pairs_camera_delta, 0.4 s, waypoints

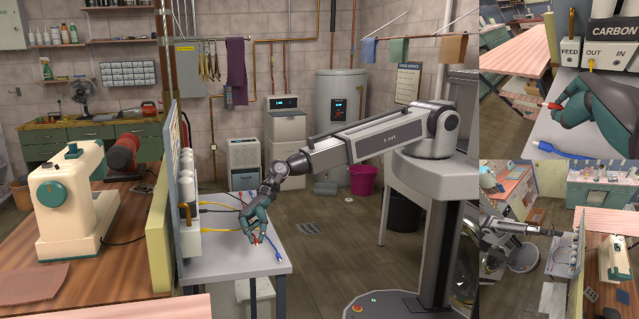R 47 234 1023, 18 90 -39, -98 17 -5, 0, tips 15 36 122, 16 59 122, 7 32 71, -8 28 65, -17 31 57. Base. Camera 591, -4 -95 -30

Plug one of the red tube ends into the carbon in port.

position x=-13 y=-25 z=+13 rotation rx=+2.0 ry=+16.9 rz=+6.0 grip=+1 thumb thumb_x=+3 thumb_y=+18 thumb_z=-7 index index_x=+3 index_y=-14 index_z=-4 middle middle_x=+0 middle_y=+0 middle_z=-1 ring ring_x=+0 ring_y=+1 ring_z=-2 little little_x=+0 little_y=+0 little_z=+1 | base forward=+0 left=+0 turn_left=+0.0
